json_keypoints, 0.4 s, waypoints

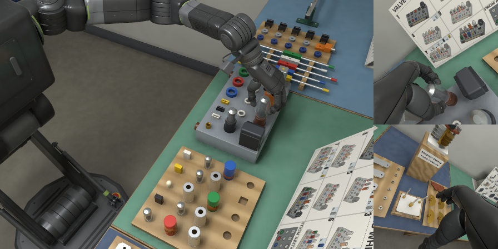R 442 -353 248, 0 0 -100, 98 -19 0, 96, tips 15 -12 123, 21 106 124, 4 106 125, -13 107 122, -28 104 102. L 602 385 124, 0 0 -100, -100 -9 0, 35, tips 14 -22 124, 24 -70 125, 6 -72 125, -10 -43 56, -22 -42 51. Base. Camera 773 -259 807, -35 54 -77, 84 54 -1
{"right": {"points": [442.0, -353.7, 367.7, 385.3, -342.0, 247.7, 499.1, -364.6, 247.8], "thumb": [15.0, -12.0, 123.1], "index": [21.1, 105.6, 124.2], "middle": [3.9, 106.2, 125.3], "ring": [-12.6, 106.7, 121.6], "little": [-28.2, 104.4, 102.2]}, "left": {"points": [601.4, 385.1, 244.4, 574.9, 382.2, 124.3, 629.2, 387.0, 124.5], "thumb": [14.1, -21.6, 123.8], "index": [23.7, -70.3, 125.2], "middle": [6.3, -72.1, 125.2], "ring": [-10.3, -42.8, 56.1], "little": [-21.8, -41.9, 50.9]}, "base": [0.0, 0.0, 0.000]}

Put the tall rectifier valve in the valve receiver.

{"right": {"points": [442.6, -353.2, 367.8, 385.7, -341.7, 247.8, 499.5, -364.3, 247.8]}, "left": {"points": [602.0, 386.2, 243.2, 582.9, 384.0, 123.1, 622.7, 387.5, 123.4], "thumb": [16.8, -42.8, 118.6], "index": [22.3, -60.7, 122.3], "middle": [6.0, -60.8, 122.1], "ring": [-10.4, -43.1, 56.1], "little": [-21.3, -41.4, 51.2]}}
